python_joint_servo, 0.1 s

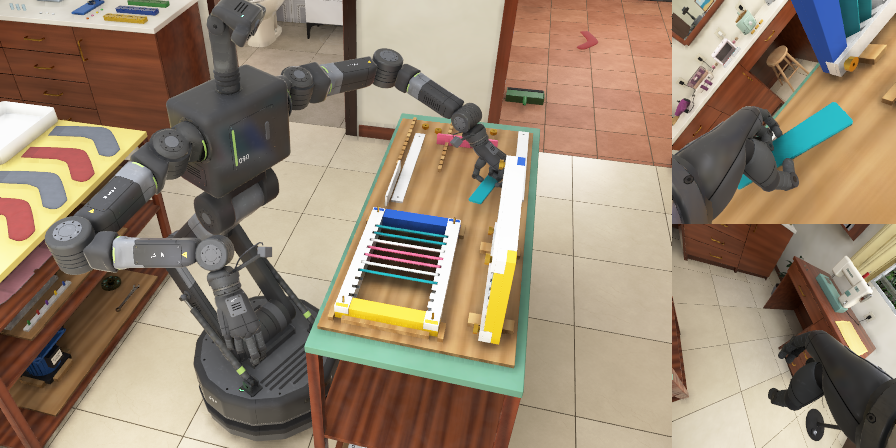R joints 62 77 -64 118 50 -73 66, 454 -389 141, 0 0 -100, 93 -37 0, 50, tips 15 14 124, 24 79 126, 6 80 126, -10 40 66, -21 39 59. L joints 70 78 -83 79 82 -38 10, 502 551 67, 0 0 -100, -100 -10 0, 23, tips 17 -20 107, 17 -72 108, 6 -44 65, -9 -40 58, -21 -40 52. Torso joints 295. Base. Camera 1181 -907 1171, -52 58 -63, 76 65 -3
right.servo_j([1.089, 1.349, -1.116, 2.054, 0.864, -1.274, 1.153])
right.gripper.move(0.050)
right.move_thumb(0.015, 0.014, 0.124)
right.move_index(0.024, 0.079, 0.126)
right.move_middle(0.006, 0.080, 0.126)
right.move_ring(-0.010, 0.040, 0.066)
right.move_little(-0.021, 0.039, 0.059)
left.servo_j([1.217, 1.357, -1.444, 1.372, 1.430, -0.660, 0.178])
left.gripper.move(0.023)
left.move_thumb(0.017, -0.020, 0.107)
left.move_index(0.017, -0.072, 0.108)
left.move_middle(0.006, -0.044, 0.065)
left.move_ring(-0.009, -0.040, 0.058)
left.move_little(-0.021, -0.040, 0.052)
torso.move(0.295)
base.move(0.000, 0.000, 0.000)

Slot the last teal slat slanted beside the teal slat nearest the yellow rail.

left.servo_j([1.254, 1.378, -1.414, 1.400, 1.431, -0.728, 0.175])
left.gripper.move(0.008)
left.move_thumb(0.017, -0.027, 0.105)
left.move_index(0.018, -0.066, 0.106)
left.move_middle(0.006, -0.045, 0.063)
left.move_ring(-0.010, -0.041, 0.057)
